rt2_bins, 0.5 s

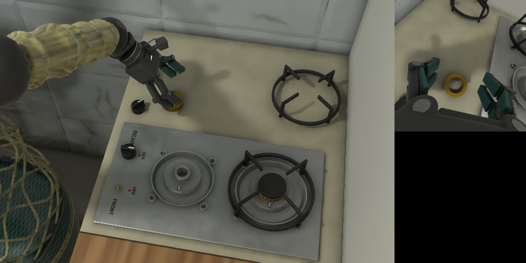R 655 206 60, 62 11 -78, 19 -98 0, 92. Camera 923 -630 1156, -14 54 -83, 97 24 0

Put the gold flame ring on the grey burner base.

0 128 128 122 129 128 129 45
